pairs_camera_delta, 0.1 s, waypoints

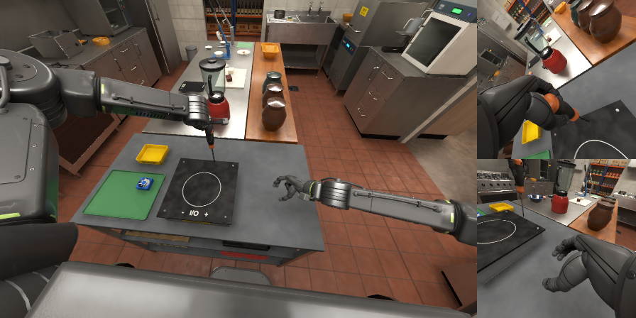R 152 124 599, -52 59 62, -15 -78 61, 44, tips 12 11 104, 20 67 105, 5 68 105, -8 34 55, -18 33 50. L -113 -92 629, 0 64 77, 10 77 -64, 26, tips 13 -18 104, 20 -57 106, 6 -57 105, -9 -36 47, -18 -35 43. Base. Head 6 52. Camera 720, 0 -62 -78

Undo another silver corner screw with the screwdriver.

R: position x=+0 y=+0 z=+0 rotation rx=+0.2 ry=+0.3 rz=+0.0 grip=+1 thumb thumb_x=+0 thumb_y=+0 thumb_z=+0 index index_x=+0 index_y=+0 index_z=+0 middle middle_x=+0 middle_y=+0 middle_z=+0 ring ring_x=+0 ring_y=+0 ring_z=+0 little little_x=+0 little_y=+0 little_z=+0 | L: position x=-48 y=-5 z=+2 rotation rx=+0.5 ry=+18.3 rz=+23.1 grip=-15 thumb thumb_x=+1 thumb_y=-21 thumb_z=-6 index index_x=-2 index_y=+11 index_z=-4 middle middle_x=-1 middle_y=+10 middle_z=-4 ring ring_x=+1 ring_y=+2 ring_z=+0 little little_x=+1 little_y=+1 little_z=+1 | base forward=+0 left=+0 turn_left=+0.0
